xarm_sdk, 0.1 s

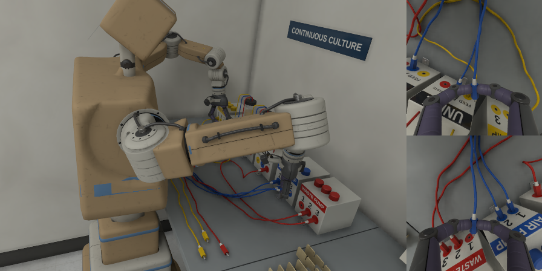R 464 -184 74, 9 15 -98, 53 83 17, 6, tips 0 -12 129, 0 11 130. L 465 313 74, 8 -15 -99, -43 89 -17, 5, tips 0 12 128, 0 -10 130. Base. Camera -67 -773 635, 34 82 -46, 93 -35 7
right.set_servo_cartesian([464.3, -183.5, 73.9, 170.0, 0.0, 147.1])
right.set_gripper_position(40)
right.move_thumb(0.0, -11.8, 128.8)
right.move_index(0.0, 10.8, 129.8)
left.set_servo_cartesian([465.5, 312.8, 74.5, -170.1, 0.1, -154.3])
left.set_gripper_position(35)
left.move_thumb(0.0, 11.7, 128.4)
left.move_index(0.0, -10.2, 129.6)
base.move(0.0, 0.0, 0.0)

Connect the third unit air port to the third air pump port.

right.set_servo_cartesian([465.6, -178.4, 73.6, 168.4, -0.1, 153.1])
right.set_gripper_position(0)
right.move_thumb(0.0, 8.9, 113.3)
right.move_index(0.0, -21.1, 99.8)
left.set_servo_cartesian([466.1, 258.6, 74.0, -169.0, 0.0, -158.8])
left.set_gripper_position(0)
left.move_thumb(0.0, -9.1, 112.2)
left.move_index(0.0, 21.7, 99.6)
base.move(0.2, 0.0, 0.0)
